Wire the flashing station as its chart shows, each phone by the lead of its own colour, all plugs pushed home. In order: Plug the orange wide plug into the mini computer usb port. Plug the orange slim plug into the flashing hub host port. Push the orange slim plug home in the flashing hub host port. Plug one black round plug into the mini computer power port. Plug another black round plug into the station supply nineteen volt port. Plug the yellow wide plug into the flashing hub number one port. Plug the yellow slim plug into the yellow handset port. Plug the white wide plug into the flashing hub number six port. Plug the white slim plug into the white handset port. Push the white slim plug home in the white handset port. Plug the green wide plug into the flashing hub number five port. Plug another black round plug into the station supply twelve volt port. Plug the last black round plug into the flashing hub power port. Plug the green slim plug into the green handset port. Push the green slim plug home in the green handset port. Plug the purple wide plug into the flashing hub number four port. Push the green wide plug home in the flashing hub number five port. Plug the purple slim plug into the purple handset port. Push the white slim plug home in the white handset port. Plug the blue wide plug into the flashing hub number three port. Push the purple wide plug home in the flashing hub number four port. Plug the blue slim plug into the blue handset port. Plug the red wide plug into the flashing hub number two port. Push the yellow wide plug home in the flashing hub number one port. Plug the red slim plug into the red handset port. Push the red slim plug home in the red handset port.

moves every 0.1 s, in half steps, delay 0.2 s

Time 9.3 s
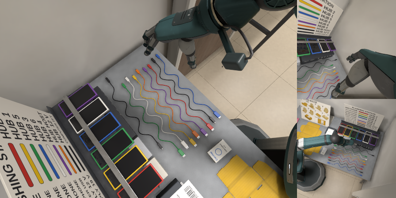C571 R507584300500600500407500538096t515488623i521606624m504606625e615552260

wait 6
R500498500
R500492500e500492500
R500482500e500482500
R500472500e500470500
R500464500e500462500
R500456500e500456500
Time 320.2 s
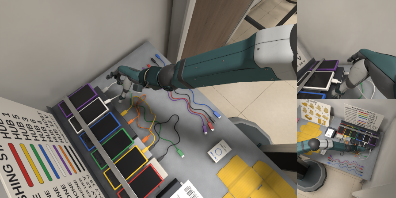C571 R459635301433564463453501588069t516489623i515602625m507544575e574546278

hold
Rt500514501
Rt500514500i500493499
Rt499508500i499488500
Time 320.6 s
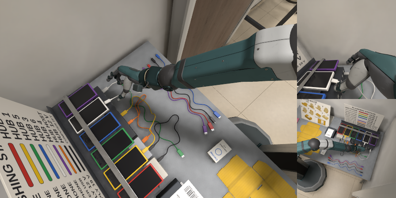C571 R459635301433564463453501588049t516503624i515591626m507544575e574546278

Rt500505500i500488500
Rt500503500i500495500
Ri500497500
hold
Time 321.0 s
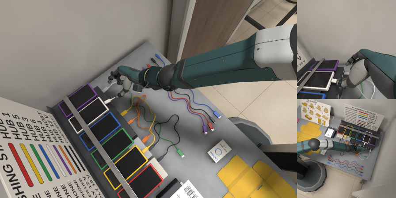C571 R459635301433564463453501588033t515514624i515580625m507544575e574546278

Rt500504499i500492499m500500499
Rt500499500i500499500m499500500
Rt499500500
Rt500499500
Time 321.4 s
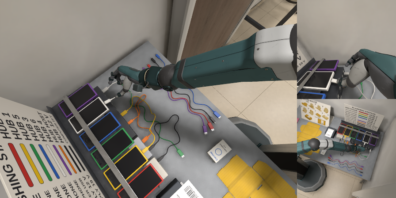C571 R459635301433564463453501588028t515517624i515576625m507544574e574546278

hold
hold
R494514497509492491500t500511500i500488500
R487530493514486481500t500512500
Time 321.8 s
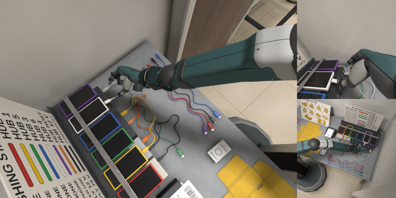C571 R459635301433564463453501588028t515517624i515576625m506544574e574546278

R482540492516482475500t500511500i500487500
R483536494515484478500t500503500
R492522498510488485500t500502501
Rt500502501
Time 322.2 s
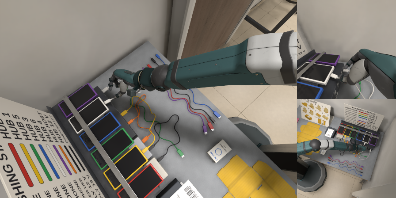C571 R456642300445576464444500583011t515528624i515564626m506544574e573552277

Rt500501500
Rt500504499i501496499m501500499
R500500500t500502500i500500499m501500500
Ri500501500
hold
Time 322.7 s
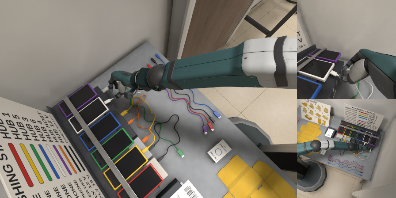C571 R456644300450579465441499581008t516529625i515562626m506544574e573556277

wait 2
R497506495
R496512489
R495516487500498500500
R495514487
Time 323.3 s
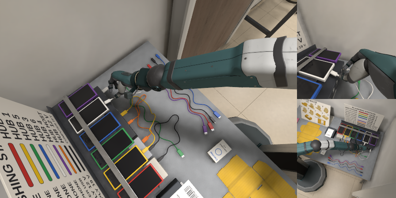C571 R456644299450579464441499581007t516531625i516563625m507544574e572557277

R496514489500498500500
R495512491
R495512496
R498512496
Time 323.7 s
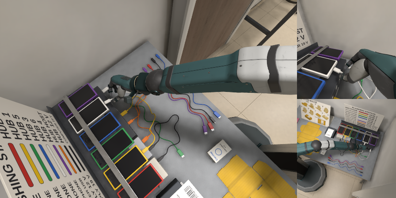C571 R455647297451579464440500580007t516531625i516563625m507544574e572560276

hold
R500502500
Rt499506499i500495500
hold
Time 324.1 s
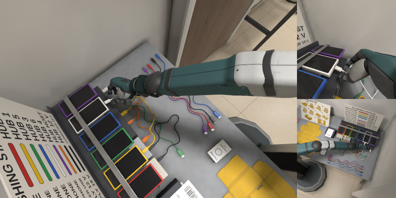C571 R454649296451579463440500580007t516531625i516563625m507544574e572563276

Ri501495500
Rt501503499i501497499
Rt501509498i501491497m500500498
Rt500501500i500497499m499500500
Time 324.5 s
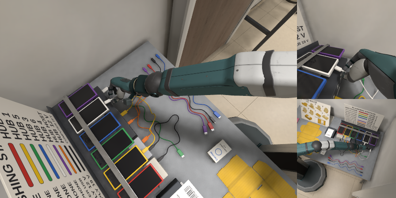C571 R454649296451579463440500580000t515536624i516558626m507544574e572563276

Rt501507497i501491497m500500498
Rt502514494i503485494m500500497
Ri503484494
Ri503486494m500500497
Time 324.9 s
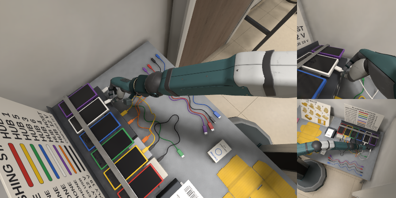C571 R454649296451579463440500580000t515538624i516556625m506544573e572563276

Rt501514495m500500497
Rt501513495m500500497
Ri501487495m500500497
Rt500512496i500488495m500500497
R497498499m500500497
R494498501m500500497
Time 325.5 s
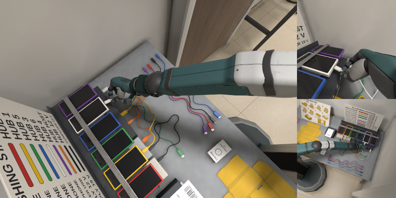C571 R454649296451579463440500580000t516539623i518554625m507544568e572563276

R493498504t501511496i502489496
R493496504m500501498
R495498498t501510497i502490497
R493498495
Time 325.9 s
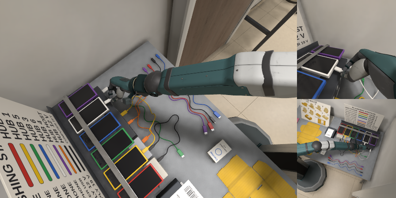C571 R453649297451579463440500580000t515539623i516554625m507544564e572565276

R493498492t501509498i501491497
R492498490500498500500t502507498i501492497
R492500490t503505499i501494498
R492500489t503503499i501495498m500500501
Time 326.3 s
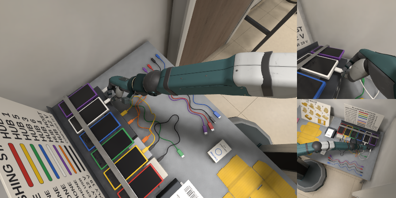C571 R453649297451579463440500580000t513539623i517554625m507545563e572566276

R492500489t503502500i500496499m500499502
R492500489t503501500i501497499m500499503
R491500487i500497499m500499504
R490500485501498502500t502500500i500497499m500499504
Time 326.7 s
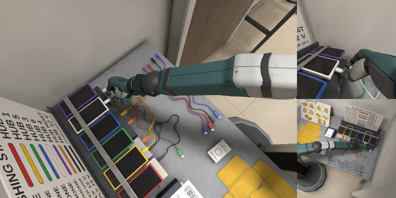C571 R452649296451579463440500580000t513539624i516555625m507545563e572567275

Ri500497499m500500504
Rm500500503
Ri501496499m500500503
Ri501495499
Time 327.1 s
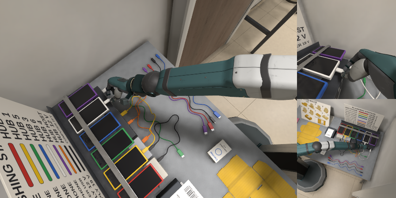C571 R451649295451579463439499580000t512538624i516558626m507543568e572568275

Rt504503499i501493498
Rt502504499
R500500500i501493498m500500499
Rt501506499i501492498
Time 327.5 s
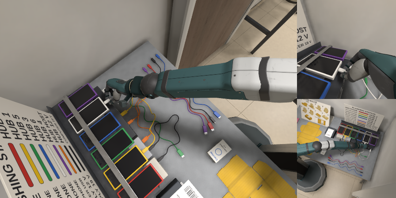C571 R450649294451579463439499579001t514536624i516560627m507543571e572568274

Rt501508498i502490497m500500497
Rm500500497
Rt500505499i501492498m500500497
hold
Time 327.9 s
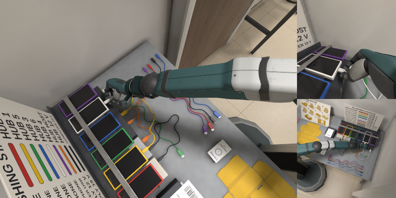C571 R450649294451579463439499579000t514536625i516559626m507544569e572568275

R503500501i501493498
R507500505t501504499i501495499m500500501
R509500509500502500500t500501499i500498499
R510500510t500499500i500501500m500500501
R508500510t499497500i499503500m500500499
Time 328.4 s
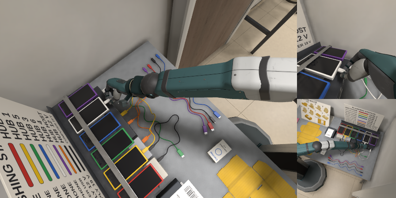C571 R451649294451579463439499579001t514536625i516559626m507544567e572568275

R506500506t499495500i499505500m500500499
R505500504t500496500m500500502
R505500504i500502499m500499503
Ri500500499m500499504
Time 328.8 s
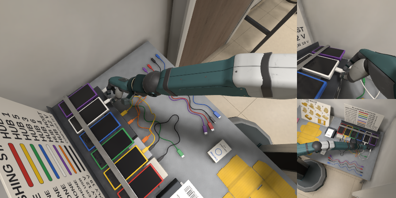C571 R452649296450579463440499580003t515534625i515560626m507544568e572566276

R501498502t500501499m500499503
Rm499500502
Rt500501500m499500502
Rm500501502
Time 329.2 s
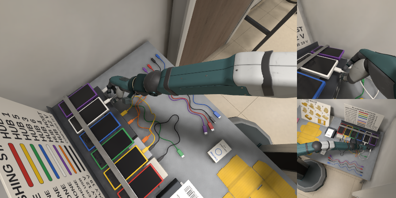C571 R453649297450579464440499580006t515531624i515563625m507543572e572565276

R504488503
R506476503500502500500t501495500i500504500m500501501
R514462508
R519456510
R533456498510492497500t500498500
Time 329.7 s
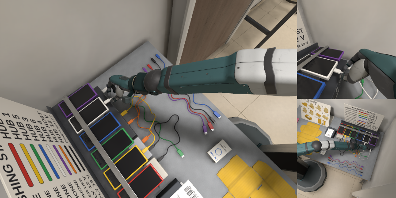C571 R453647297450579464440499580007t515531625i515563625m507543574e572562276

R548466478521480493500
R558478459534468491500
R561490446538462490500
R564498438541458491500
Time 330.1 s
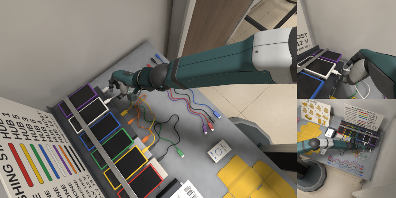C571 R460639297453582467436495577013t515527624i515567625m506544574e573546276

R564500438540458490500
R563500436543458490500
R563498436541456491500
R564500438542456493500
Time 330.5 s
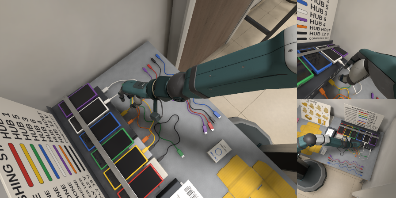C571 R473638286466592481417480553013t515526625i515567625m506544574e576532272

R567500438542458493500
R570502441542458493500
R575502445542458493500
R577502449541458496500
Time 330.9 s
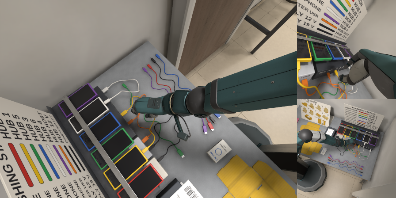C571 R487638275473596500405474519013t515526625i515567625m506544574e579523266

R580502451541458496500
R583504452541458496500
R582506455541458496500
R578518450540456498500
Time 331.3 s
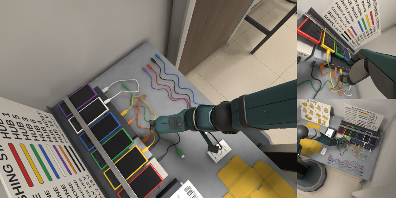C571 R503638266473594521404477483013t515526625i515567625m506544574e583515260

R570536448538456499500
R552570444534458500500
R533600443530462500500
R518622442526466502500
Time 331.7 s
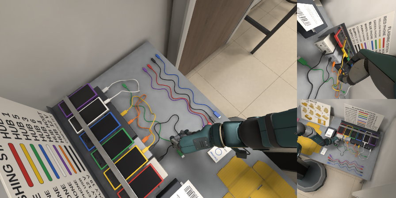C571 R518641257465586538415488449013t515526625i515567625m506544574e584513255

R509620445522470502500
R505580463513480502500
R504532482
hold
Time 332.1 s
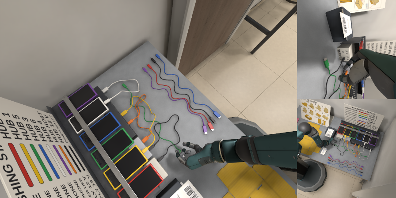C571 R522663246454577544430499429013t515526625i515567625m506544574e575532247

hold
hold
hold
hold
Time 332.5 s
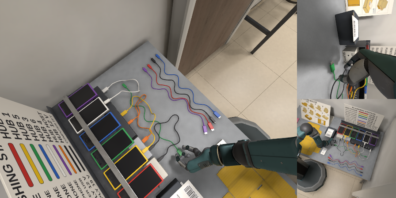C571 R523667244452576544433500426013t515526625i515567625m506544574e574536245

R501516497
R503532496
R504536495500498500500
R503530496
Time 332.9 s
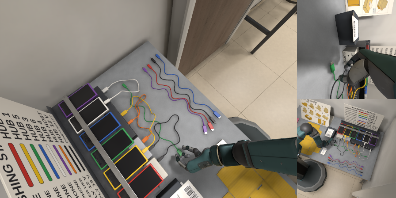C571 R523668244452576544433500426013t515526625i515567625m506544574e573537245

R501524497
R502520499
R502516499
R500514500
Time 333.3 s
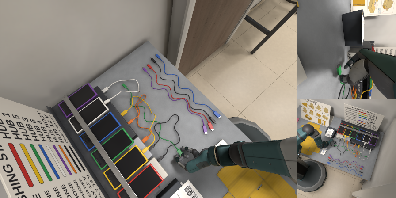C571 R523675243452576543433500426013t515526625i515567625m506544574e572544244

R500510500
hold
hold
Rt501506500i500496500
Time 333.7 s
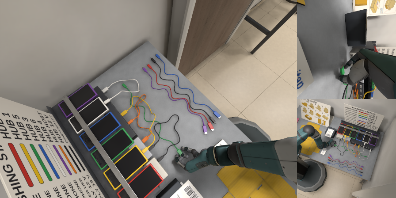C571 R523677243452576543433500426013t515526624i515566625m506544574e571546244

hold
Ri500495500
Rt501506500i501494500
Rt501506500i501494500
Rt501506500i501493500
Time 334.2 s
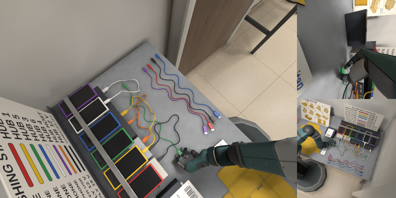C571 R523677243451576543433500426009t514530625i515565626m506544574e571546244

Rt501506499i501491499
Rt501503499i501494499
Rt501507498i502491497m500500498
Ri502490497m500500497
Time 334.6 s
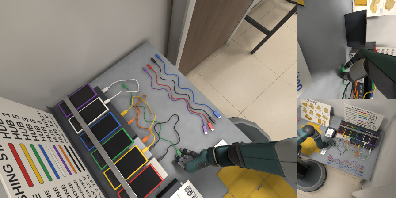C571 R523677242451576543433499426004t514534625i515563627m506544574e571546244

Rt501508498i502489497
Rm500500497
Rm500500497
hold
Rm500500497
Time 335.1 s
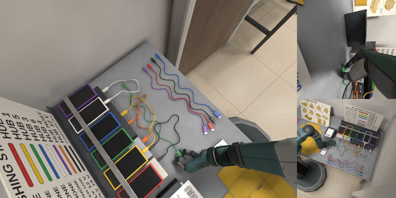C571 R523677242451576543433499426003t515535625i515563627m506544571e571546244

R503506505498502496500
R501504506488512486500m500500497
R499502507477526474500
R498500508470534471500
R498502508469536473500
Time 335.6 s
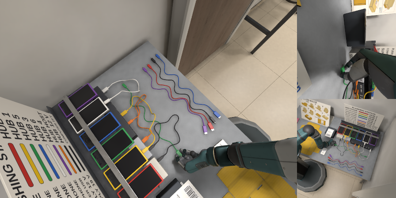C571 R523677242455579542431499428003t514535625i515563627m506544568e572545244

R498502508469538476500
R499502510468542479500
R499504510467544482500
R499504510469544485500
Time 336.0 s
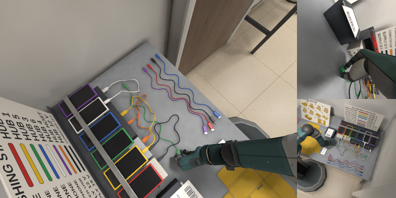C571 R523676242479593531415498447003t514536625i515562627m506544566e573540246

R498504513470544487500
R498504513469544490500
R499506514469546494500
R499506514469546497500
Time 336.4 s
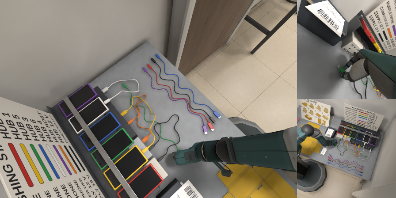C571 R523676242495599513403499475002t514535625i516562626m506544566e573538248

R500506516468546499500
R499506514469544501500
R501506513468544504500t504508498m500500499
R503506514468544508500
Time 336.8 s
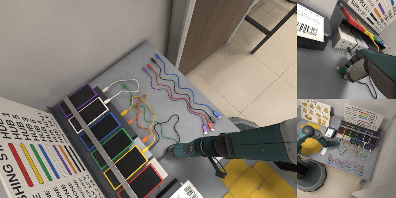C571 R522676243499600494400499502003t513535625i516561626m506544566e572539251

R505508513467544511500
R505510513467542514500
R507510512466540517500
R508512511466538521500t502508498
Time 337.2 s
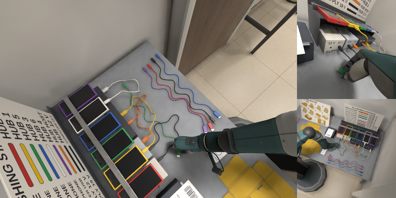C571 R522676245488595471407499536003t513535625i516561626m506544565e572541253

R509514513465536524500
R509516513464534526500
R511518512464530531500
R511518512464528534500
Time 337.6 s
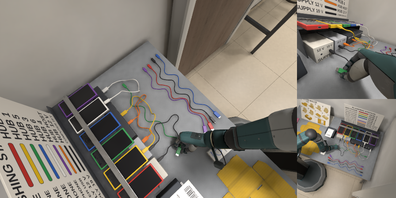C571 R523676247466583456420499559002t514535625i516561626m506544565e571547255

R512518514465524535500
R512518514467520536500
R510518510479512525500
R507516508490506510500
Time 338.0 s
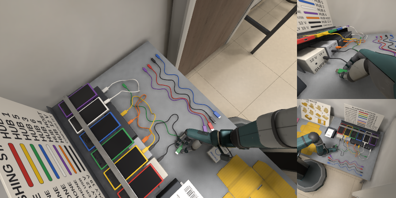C571 R524677248440560446433499574003t517534625i516561626m506544565e569561257

hold
hold
hold
Rt499514496i501487496
